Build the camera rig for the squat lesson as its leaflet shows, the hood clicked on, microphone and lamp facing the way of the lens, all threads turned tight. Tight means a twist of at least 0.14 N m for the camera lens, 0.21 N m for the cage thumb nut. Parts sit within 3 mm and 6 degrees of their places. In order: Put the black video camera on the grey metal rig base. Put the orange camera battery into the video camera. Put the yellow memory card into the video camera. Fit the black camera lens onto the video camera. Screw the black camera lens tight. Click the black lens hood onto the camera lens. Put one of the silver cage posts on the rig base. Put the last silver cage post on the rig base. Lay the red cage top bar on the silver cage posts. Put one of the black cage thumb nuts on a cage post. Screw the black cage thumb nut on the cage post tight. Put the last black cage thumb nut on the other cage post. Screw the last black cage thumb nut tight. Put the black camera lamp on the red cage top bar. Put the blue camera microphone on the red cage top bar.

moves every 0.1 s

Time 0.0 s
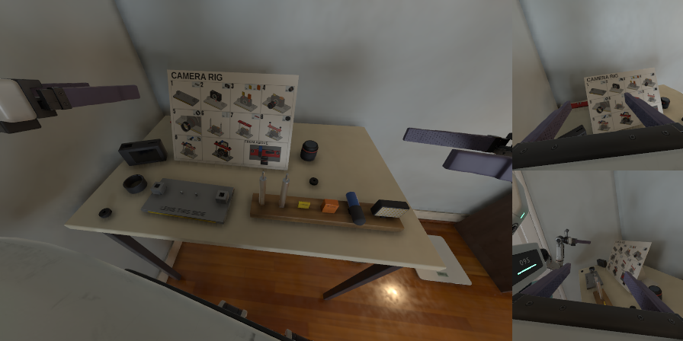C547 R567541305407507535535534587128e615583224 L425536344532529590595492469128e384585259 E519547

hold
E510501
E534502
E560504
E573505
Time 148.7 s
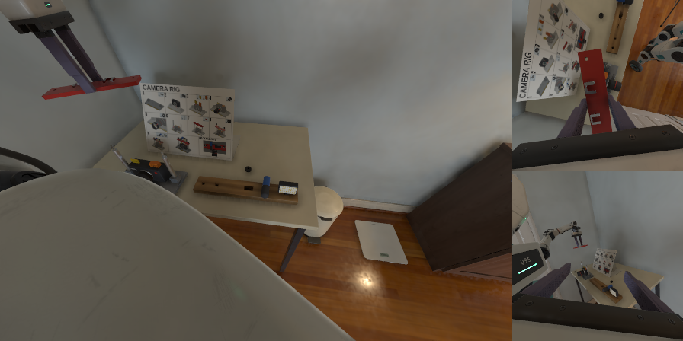C548 R587541280422507563561534571128e607582187 L391549373506600501524500403050e390502300 E538548

B501500553
L501499500 B501500547
B501500541
R501500499 B500500535
L501499500 B500500529
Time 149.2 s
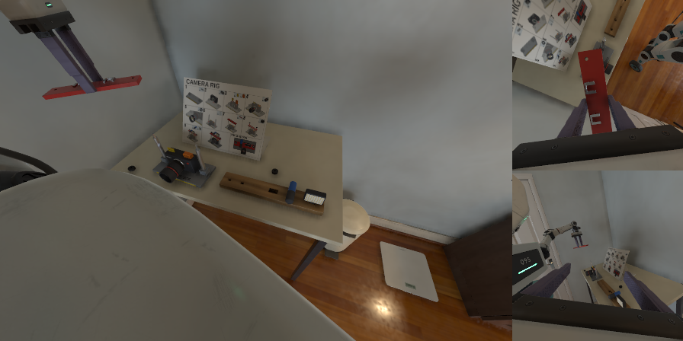C548 R587541280423507563561534571128e607582187 L391549373506600501524500403050e390502300 E538548

B500500522
L501499500 B501500515
R501500499 L502499500 B500500508
hold
hold
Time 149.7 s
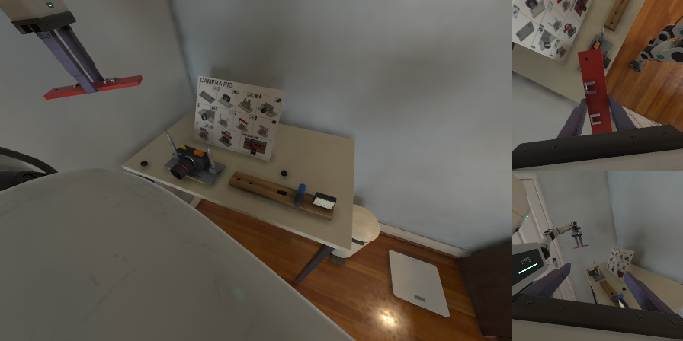C548 R587541279423507563561534571128e607582187 L391549373506600501524500403050e390502300 E538548

hold
hold
hold
hold
L509506499500504500500
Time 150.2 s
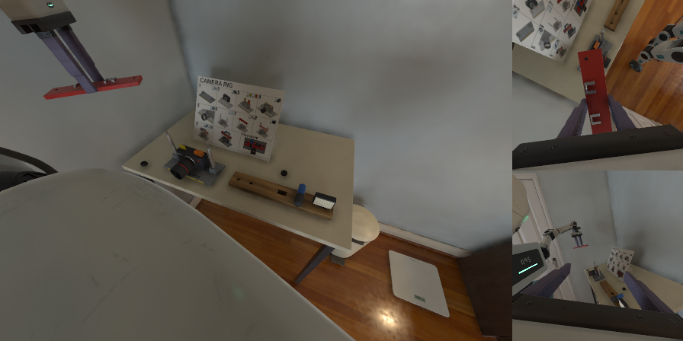C548 R587541279423507563561534571128e607582187 L392549373506600501523500403050e390502300 E538548

L519515499500510501500
L529525499500515502500
L537531498500519501500
L543535498500522501500
L545537498500523502500
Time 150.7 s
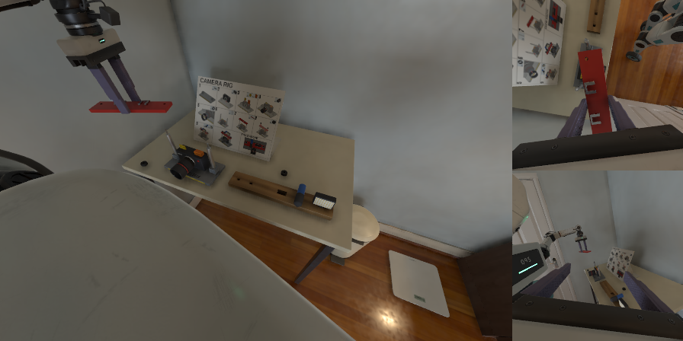C548 R587541279423507563561534571128e607582187 L410565372502600500489500401050e388507300 E538548

L545540497500523502500
L543540498500522501500
L533542498500517500500
L521542499500511500500
L510534499500506499500
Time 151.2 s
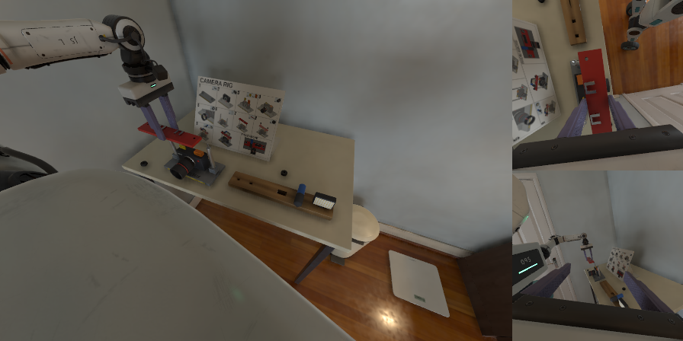C548 R587541279423507563561534571128e607582187 L428588371500600500458500409050e389516307 E538548

L504524499
L501511500
L500502500
hold
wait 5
L503500506
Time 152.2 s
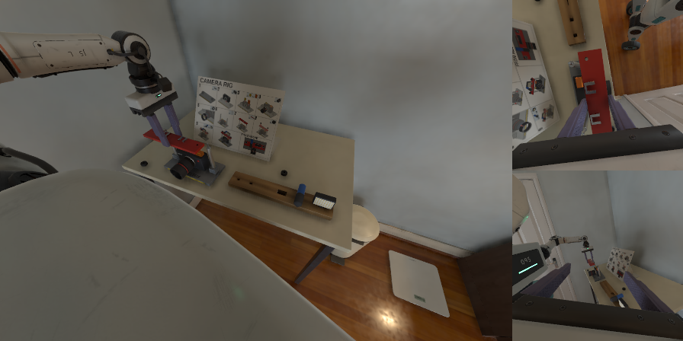C548 R587541279423507563561534571128e607582187 L428593371501600500458500409050e389517308 E538548

L507501514
L510502520500501500500
L510503522
L507504517
L505505511
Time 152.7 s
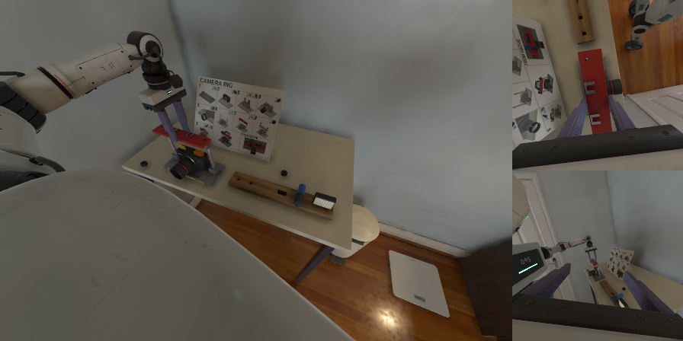C548 R587541279423507563561534571128e607582187 L433595381501600499457500410050e394538317 E538548

L503502505
hold
L500499500
L500499500
hold
L500501500
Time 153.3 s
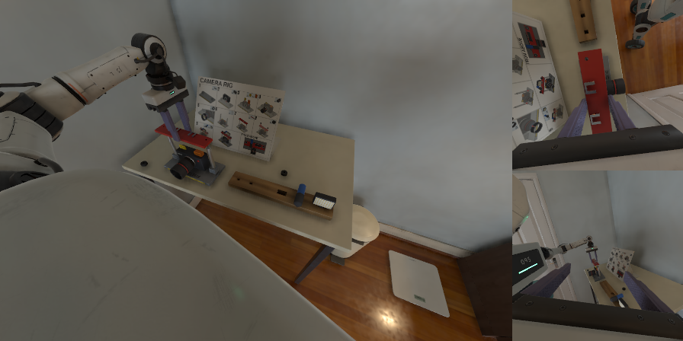C548 R587541279423507563561534571128e607582187 L433596382501600500457500410050e395542318 E538548

L500503500500499500500
L500505500
L500505500500500500500
L500505499
L500504499
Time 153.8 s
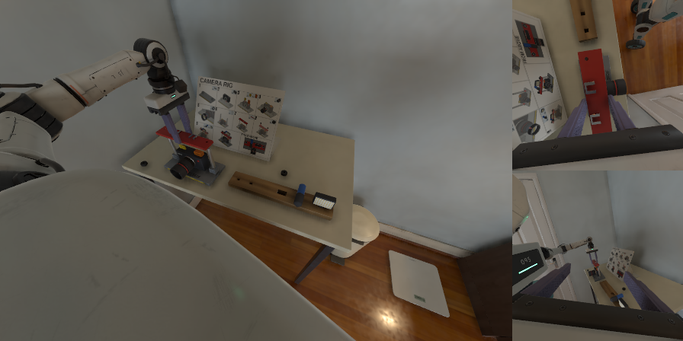C548 R587541279423507563561534571128e607582187 L433599382501600500458500409050e395541318 E538548

L500504500
L500505500
L500505499
L501504500
L501504500
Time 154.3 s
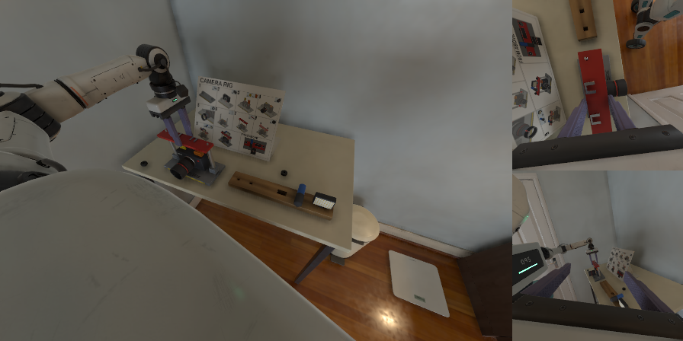C548 R587541279423507563561534571128e607582187 L433602382500600500458500409050e395541318 E538548

L500506500500500500514
hold
hold
hold
hold
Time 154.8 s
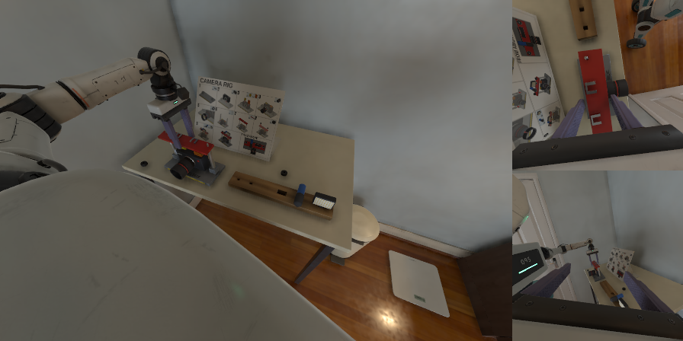C548 R587541279423507563561534571128e607582187 L433603382500600500458500409064e395541318 E538548

hold
hold
hold
L500489500
L499477500500500500496
L493469500500498500500
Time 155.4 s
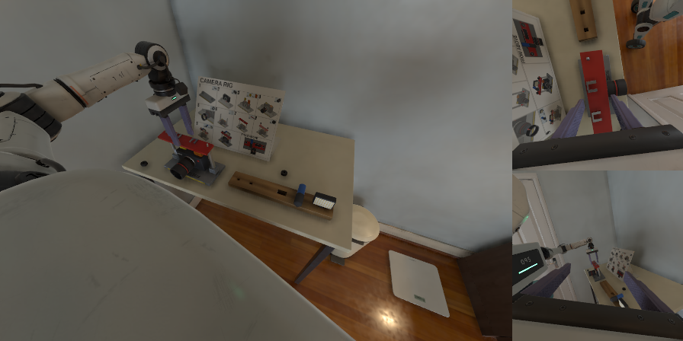C548 R587541279423507563561534571128e607582187 L433598382501600500458500409064e395541318 E538548

L484467500500496500487
L468470500500493501500
L453475500500489501500
L444486498500485500500
L441496497500483500500
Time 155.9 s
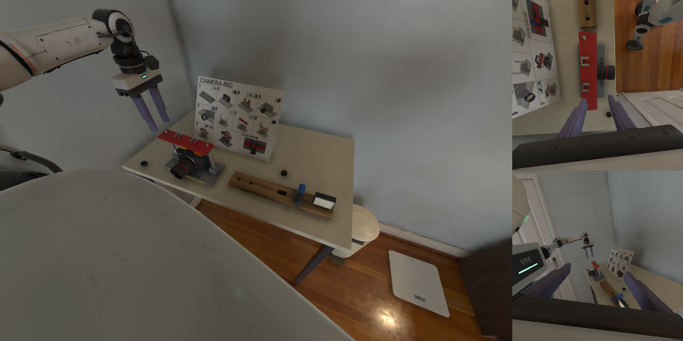C548 R587541279423507563561534571128e607582187 L414585382500600500474500404051e390521311 E538548

L441509498500483500500
L445521500500485500500
L456536502500489500500
L467548504500493501500
L474555506500496501500
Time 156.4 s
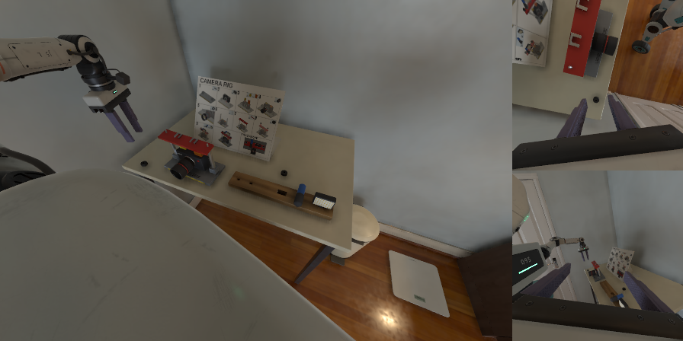C548 R587541279423507563561534571128e607582187 L387599382501600500498500400051e388520308 E538548

L478556506500497501500
L481554506500498501500
L484549505500498501500
L488537504
L492525503
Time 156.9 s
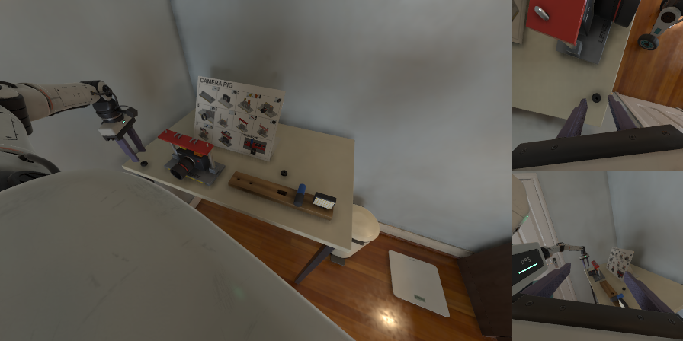C548 R587541279423507563561534571128e607582187 L377626385500600499502499400051e392536315 E538548

L496512501
L499504500
hold
L500500501500499500500
hold
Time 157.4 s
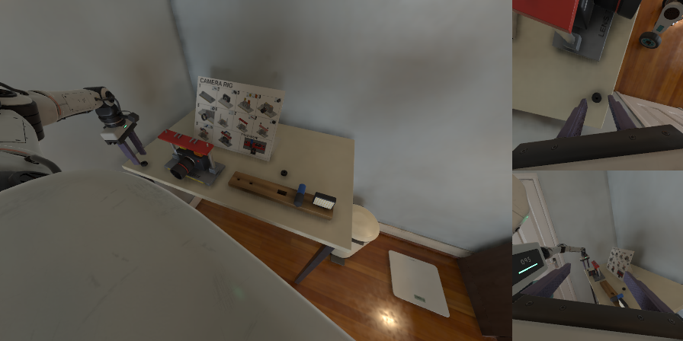C548 R587541279423507563561534571128e607582187 L376629385500600500503500400051e393538316 E538548

hold
hold
hold
L500510500
L500520501
L500523501501501500500
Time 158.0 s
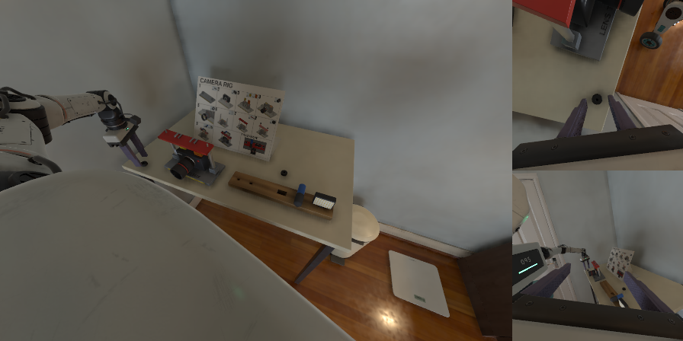C548 R587541279423507563561534571128e607582187 L376633386500600499503499400051e394542317 E538548

L500519501
L499510500
L500503500
L500500500
L500500500500500500460
L500500500500500500460
L500500500500500500460
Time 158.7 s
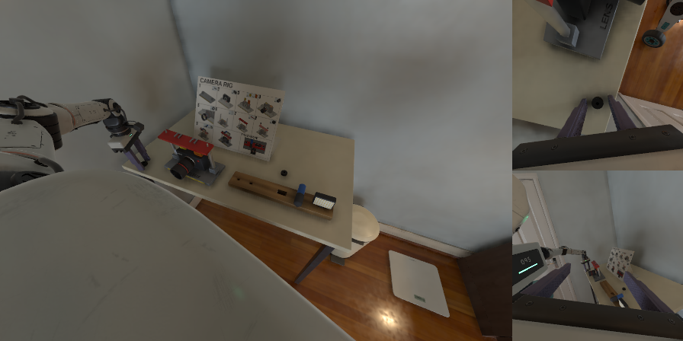C548 R587541279423507563561534571128e607582187 L376638386500600500502500400051e395545318 E538548

hold
hold
L500500500500500500464
hold
hold
L500498500
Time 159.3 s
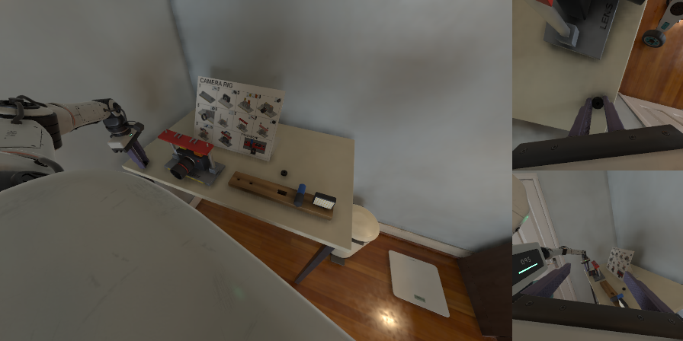C548 R587541279423507563561534571128e607582187 L376638386500600500502500400026e395544318 E538548

L500488500
L500476500
L500472499
L500475500
L501486500
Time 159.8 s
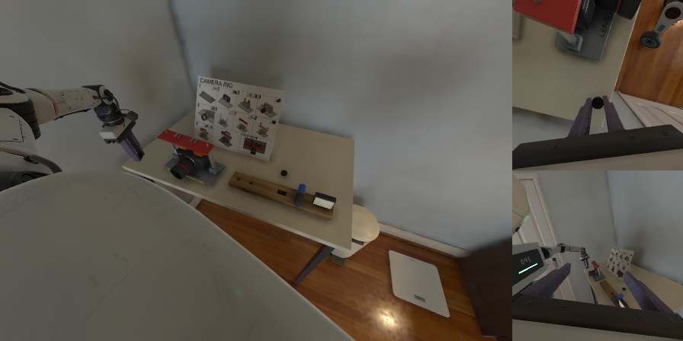C548 R587541279423507563561534571128e607582187 L375627386500600501502501400026e392537316 E538548

L501496500
L500500500
hold
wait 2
L500500501
hold
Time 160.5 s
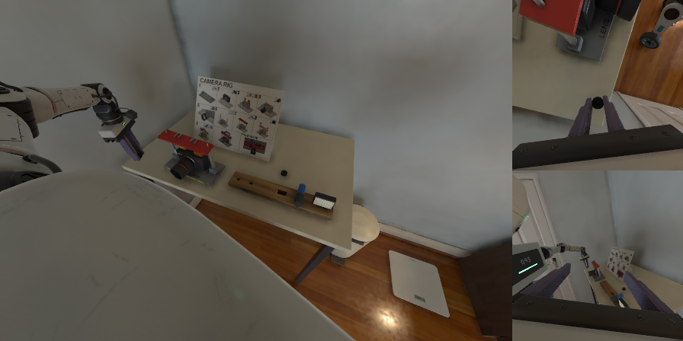C548 R587541279423507563561534571128e607582187 L376626386500600500502500400026e392537316 E538548

hold
L501500500
hold
hold
L506493506500499500500
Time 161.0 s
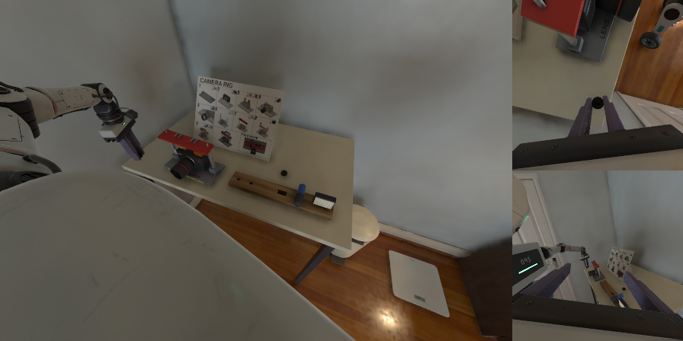C548 R587541279423507563561534571128e607582187 L376626386500600500502500400026e392537316 E538548

L514486512
L524477515499499501500
L530467517
L533459514500498500500
L535456509
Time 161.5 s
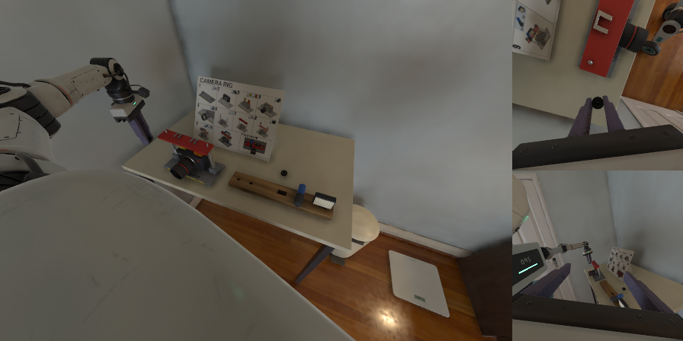C548 R587541279423507563561534571128e607582187 L391609394500600500505500400026e395539319 E538548

L535460504500499500500
L534467501500499500500
L528477500
L520486499499499499500
L511494499
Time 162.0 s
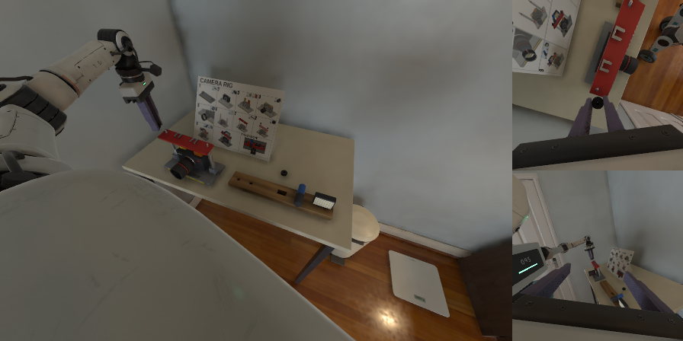C548 R587541279423507563561534571128e607582187 L406595395500600500507500400026e397539321 E538548

hold
hold
L500500500
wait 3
L507501500
L513501500501500500500
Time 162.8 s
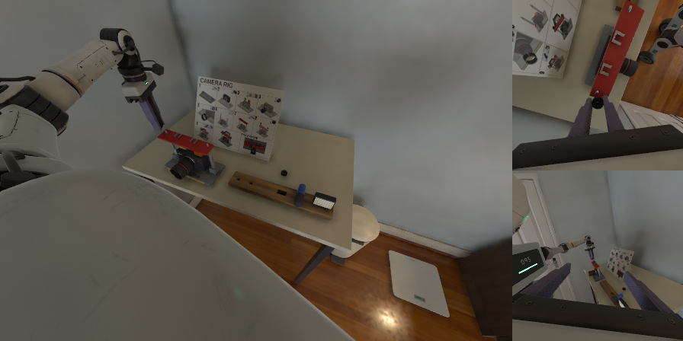C548 R587541279423507563561534571128e607582187 L408595395500600500507500400026e398540321 E538548

L514503500
L510504499
L506503499
hold
hold
L500500500
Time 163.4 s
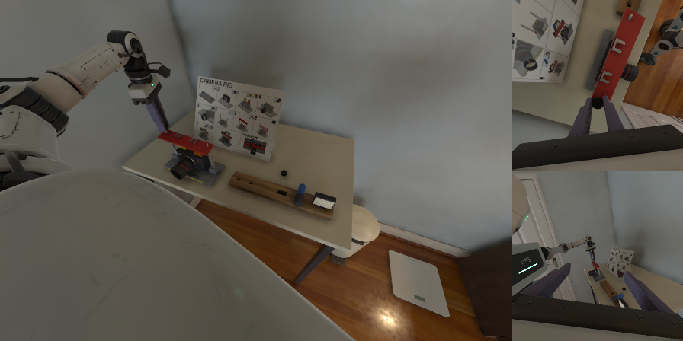C548 R587541279423507563561534571128e607582187 L412596394500600501507501400026e397540321 E538548

L500502500
L500505500
L500506500
L500507500
L500501501
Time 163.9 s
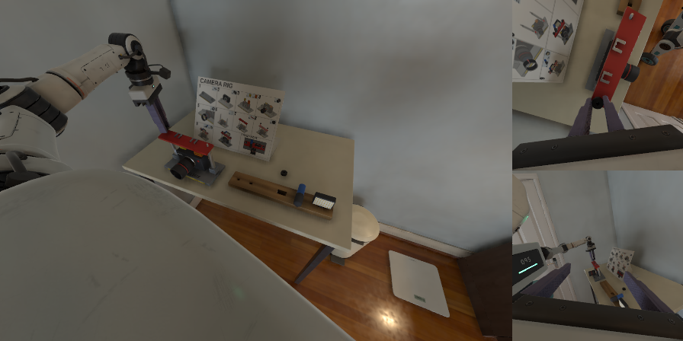C548 R587541279423507563561534571128e607582187 L412597395500600501507501400026e397540321 E538548

hold
hold
L500500499
hold
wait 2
L500501500
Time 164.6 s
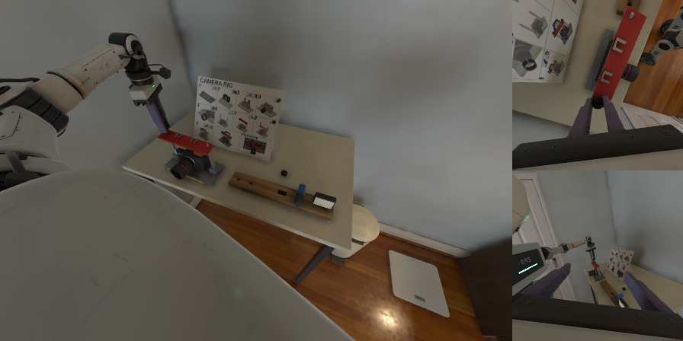C548 R587541279423507563561534571128e607582187 L412597394500600501507501400026e397540321 E538548

L500502500
L500503500
L500503500
L500503500
L500503500
